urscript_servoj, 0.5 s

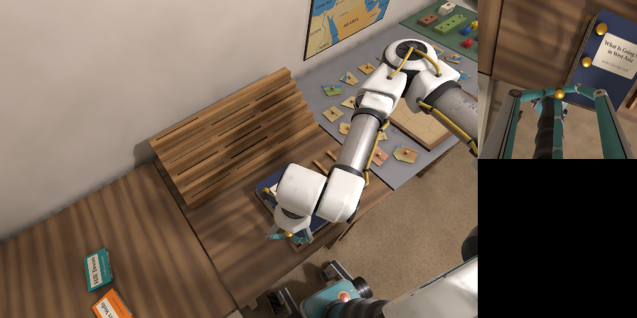R joints 95 8 -97 135 85 -84 -142, 296 121 864, 0 1 -100, -1 -100 -1, 15, tips 0 -10 198, 15 9 199, -12 8 198. Torso joints 302. Base. Camera 125 276 1607, 52 -15 -84, -41 -91 -9
servoj([1.6648, 0.1318, -1.6987, 2.3526, 1.4867, -1.4676, -2.4792])
rq_move(233)
set_thumb([0.000, -0.010, 0.198])
set_index([0.015, 0.009, 0.199])
set_middle([-0.012, 0.008, 0.198])
set_torso([0.302])
set_base([0.000, 0.000, 0.0000])

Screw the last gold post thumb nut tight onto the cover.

servoj([1.6677, 0.2607, -1.7326, 2.4482, 1.4590, -1.4566, -2.7333])
rq_move(254)
set_thumb([0.000, 0.004, 0.193])
set_index([-0.008, -0.002, 0.189])
set_middle([0.008, -0.003, 0.191])
set_base([0.000, 0.000, -0.0001])
